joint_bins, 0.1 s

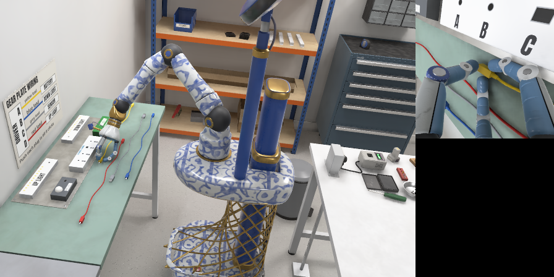R joints 39 49 35 107 34 32 63, 548 76 865, 20 66 -73, -21 -70 -68, 19, tips 0 -19 147, 16 5 145, -16 5 145. Torso joints 529. Base. Camera 44 1389 1895, 3 -84 -55, -99 -9 9

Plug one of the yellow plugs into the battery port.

128 128 128 128 128 128 128 24 128 129 128 126 127 128 129 127 128 128 128 128 128
